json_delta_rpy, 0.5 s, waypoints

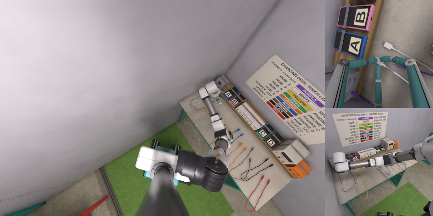R 669 -364 49, 24 -47 -85, -39 75 -53, 10, tips 0 -11 198, 11 4 199, -11 5 199. Base. Camera 32 6 1142, 35 9 -93, 24 -97 0

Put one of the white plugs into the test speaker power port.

{"arm": {"position": {"x": 35.1, "y": -41.7, "z": 24.7}, "rotation": {"roll": 8.0, "pitch": 4.0, "yaw": 14.7}, "grip": 0.00, "thumb": {"thumb_x": 0.0, "thumb_y": -0.3, "thumb_z": 0.0}, "index": {"index_x": -4.7, "index_y": 0.2, "index_z": -1.3}, "middle": {"middle_x": 4.0, "middle_y": -0.2, "middle_z": -1.2}}, "base": {"forward": 0.0, "left": 0.1, "turn_left": 0.0}}
